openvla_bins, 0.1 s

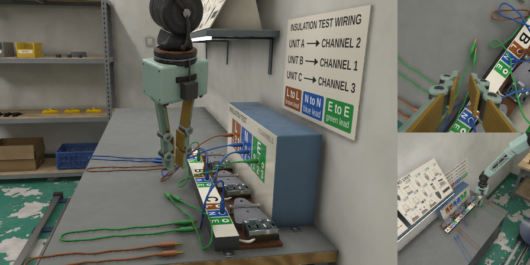R -56 63 829, -3 90 44, 79 -25 56, 21. Base. Camera 404, 1 -97 -24

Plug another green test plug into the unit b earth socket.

128 133 132 137 128 146 30 128 128 128
